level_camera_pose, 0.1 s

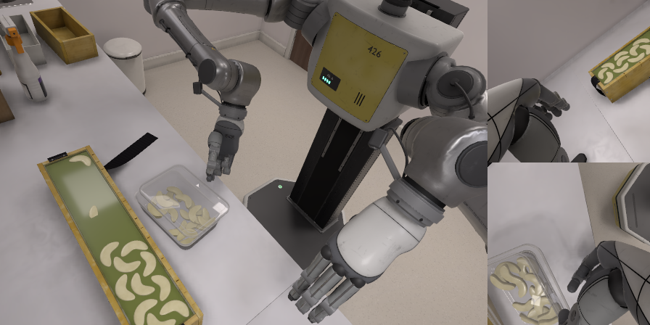R 0 564 457, -19 34 -92, 7 94 33, 14, tips 16 30 122, 18 72 124, 7 47 80, -11 43 71. L 185 423 186, 0 100 0, 77 0 64, 104, tips 9 10 133, 25 -112 135, 7 -113 135, -11 -113 131. Camera 632, 11 74 67, 99 -14 0
R500641364481534408507594533014t500500500i500500500m500500500r500500500 L546606297500600500577500564104t500500500i500500500m500500500r500500500

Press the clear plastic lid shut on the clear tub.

R498641362481534408507594533013t501500500
